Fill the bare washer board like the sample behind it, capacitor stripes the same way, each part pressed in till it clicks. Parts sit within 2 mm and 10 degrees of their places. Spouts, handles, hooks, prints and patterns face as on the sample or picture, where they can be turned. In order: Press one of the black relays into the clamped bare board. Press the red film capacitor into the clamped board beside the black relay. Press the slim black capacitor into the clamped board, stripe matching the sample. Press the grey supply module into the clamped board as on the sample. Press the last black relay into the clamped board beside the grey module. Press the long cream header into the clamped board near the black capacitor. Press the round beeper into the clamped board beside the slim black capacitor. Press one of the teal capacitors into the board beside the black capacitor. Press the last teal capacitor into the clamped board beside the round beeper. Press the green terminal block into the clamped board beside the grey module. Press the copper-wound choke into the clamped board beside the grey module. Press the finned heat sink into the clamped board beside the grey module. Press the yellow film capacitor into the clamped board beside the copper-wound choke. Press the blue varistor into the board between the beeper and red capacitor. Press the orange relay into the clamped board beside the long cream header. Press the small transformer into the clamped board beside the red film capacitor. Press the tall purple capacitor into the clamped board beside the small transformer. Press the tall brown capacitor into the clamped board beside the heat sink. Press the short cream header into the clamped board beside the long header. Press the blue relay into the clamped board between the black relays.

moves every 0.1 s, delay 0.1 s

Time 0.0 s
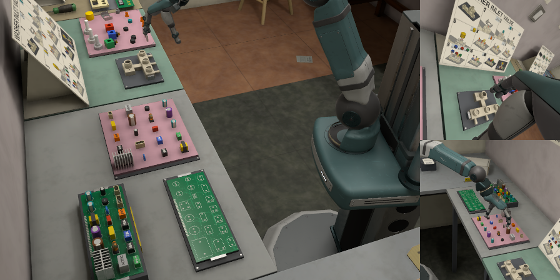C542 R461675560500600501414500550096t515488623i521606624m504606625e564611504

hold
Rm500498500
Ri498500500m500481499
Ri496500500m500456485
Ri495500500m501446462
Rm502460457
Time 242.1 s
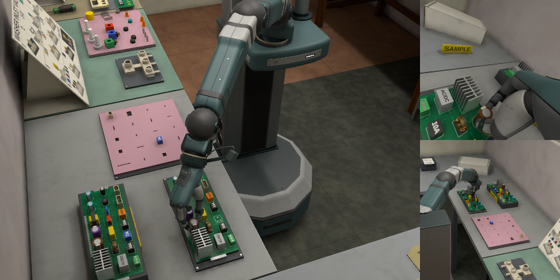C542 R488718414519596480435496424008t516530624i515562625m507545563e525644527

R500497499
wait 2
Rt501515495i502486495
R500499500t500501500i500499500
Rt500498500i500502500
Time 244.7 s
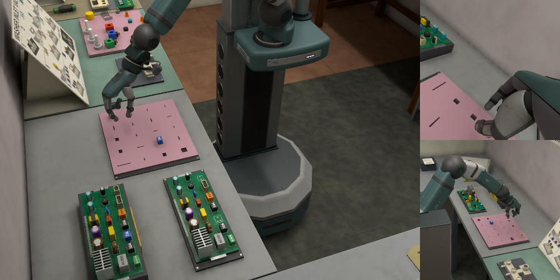C542 R432707505506599486409500458011t515528624i515565625m506544574e513607570

R467502553502509501500
R474501541502507501500
R483501528502504500500
R491501515501502500500
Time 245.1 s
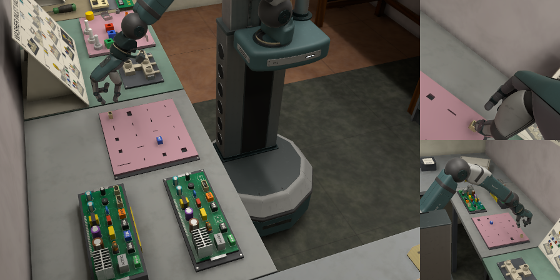C542 R420708524504599488405500468011t515528624i515565625m506544574e509606577

hold
R499500502
hold
hold
hold
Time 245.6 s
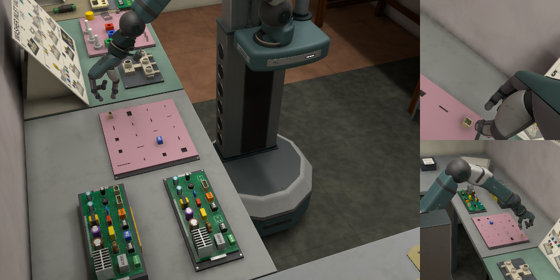C542 R419708526504599489405500469011t515528624i515565625m506544574e508607578

R501507497500499500500
R502516494
R502525494500498500500
R502528497
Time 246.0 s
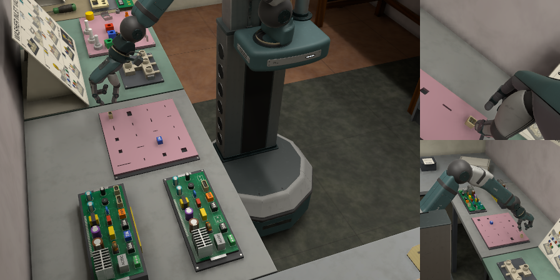C542 R419714525504599489405501468011t515528624i515565625m506544574e505609576

R501524499
R500516499t500505500i500496500
R500508499
R500504500t500505500i500496500
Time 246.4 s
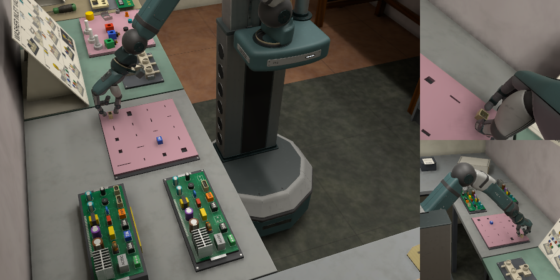C542 R419722524504599489405500468008t515530624i515563625m506544574e502612574

R500502500500500500500t499504500i500496500
Rt499504500i500496500
Rt500504500i501495500
Rt500502499i500498499
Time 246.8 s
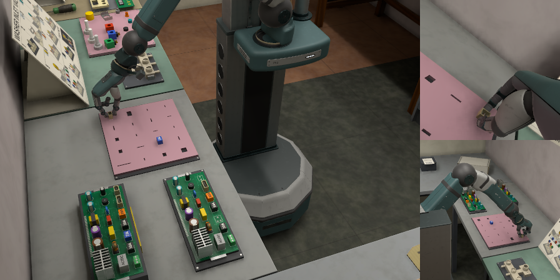C542 R419723524504599489405500468002t515534625i516559626m506544574e502613574

Rt501506498i501494498m500500498
Rt502510496i502490496m500500497
R500499500t502511496i502489496m500500497
R500491501t501511497m500500497
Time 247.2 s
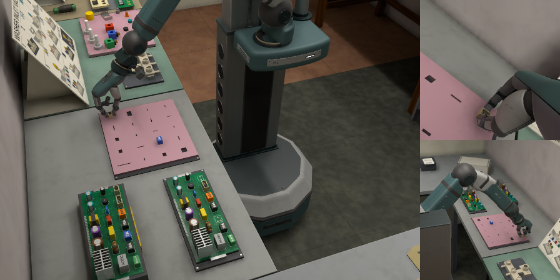C542 R419723524504599489405500468000t515535624i516558625m506544572e502613574

R501480501m500500497
R505465501m500500497
R512456502m500500497
R531465507498501499500
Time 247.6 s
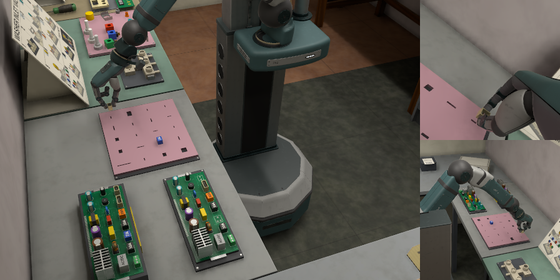C542 R422709525504599489405500467000t515536624i516558625m506544568e509606577

R551482512497502498500m500500497
R561495514497501498500
R562502514497501498500m500500497
R559506513497501497500
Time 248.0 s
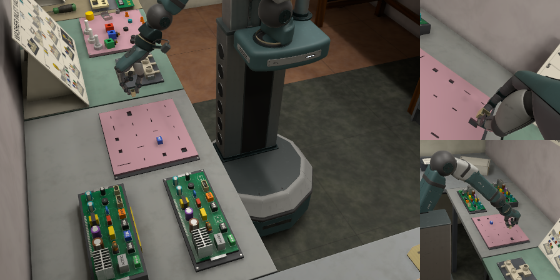C542 R445705531505599484405500469000t515536624i516558625m506544565e526595585

R554506511498500497500
R542504508m500501499
R527503505499500498500
R513502502
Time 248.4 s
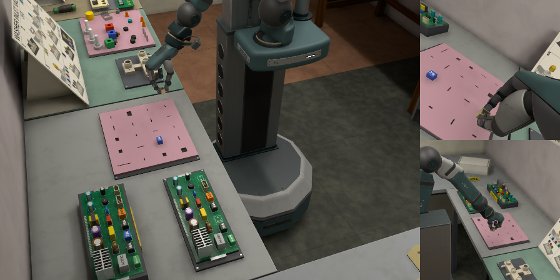C542 R462706535508598482405502469001t515536624i516558625m507545563e535592589

hold
hold
hold
hold
B506500500
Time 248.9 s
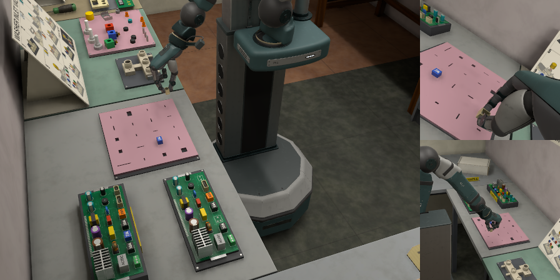C542 R464707535509598481405503470001t515536624i516558625m507545563e537591590

B516500501
B527500501
B537500501
B546500501
